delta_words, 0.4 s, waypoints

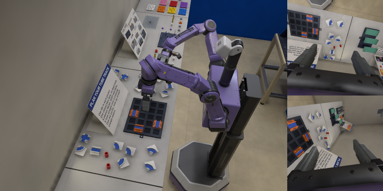R 136 1053 1205, -31 38 -87, -7 -92 -37, 94. L 47 876 797, 0 100 0, -20 0 -98, 94. Base. Camera 1425, 2 73 69, 100 -3 0

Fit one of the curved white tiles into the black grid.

R right 59 down 125 away 98 tipaway 31 ccw 6 tipright 16 L up 1 away 1 B500500500
